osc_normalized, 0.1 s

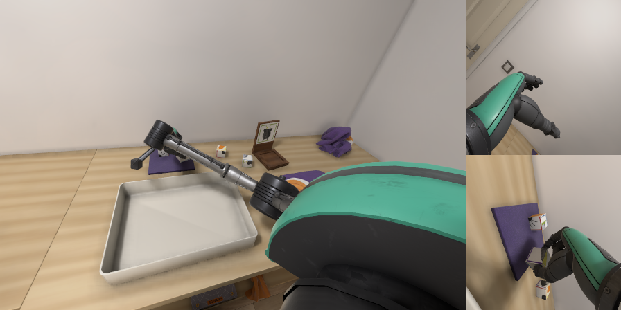R 615 -377 866, -6 -60 -80, 99 -12 1, 22, tips 15 22 124, 15 71 125, 7 46 63, -10 42 56, -22 42 51. L 555 212 1337, 27 -96 3, -94 -28 -19, 96, tips 15 12 123, 21 -106 124, 4 -106 125, -13 -107 122, -28 -104 102. Base. Head -48 31. Camera 127 -67 1287, 49 -64 -59, -74 -66 11

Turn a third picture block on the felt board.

[-0.020, -0.006, -0.015, -0.004, 0.003, 0.114, 0.87, 0.000, 0.000, 0.000, 0.000, 0.000, 0.000, 0.000, 0.000, 0.000, 0.000, 0.000, 0.000, 0.000, 0.000, 0.000, 0.000, 0.000, 0.000, 0.000, 0.000, 0.000, -1.00, 0.000, 0.000, 0.000, 0.000, 0.000, 0.000, 0.000, 0.000, 0.000, 0.000, 0.000, 0.000, 0.000, 0.000, 0.000, 0.000, 0.000, 0.000, 0.000, 0.000]
